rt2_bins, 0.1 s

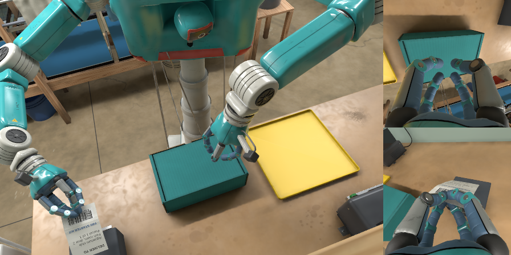R 630 -270 178, 60 69 -41, 15 -60 -79, 0, tips 0 -5 123, 7 0 123, 0 6 123, -7 0 123. L 509 60 200, 10 -30 -95, 88 -42 22, 21, tips 0 17 123, 17 0 123, 0 -17 123, -17 0 123. Base. Camera 838 28 753, -59 -4 -80, 2 100 -7

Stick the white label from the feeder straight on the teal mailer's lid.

0 118 143 129 128 128 128 254 128 128 128 128 128 128 129 127 128 128 128 128 128 128 128 128 128 128 211 128 128 128 128 128 128 128 128 128 128 128 128 128 128 128
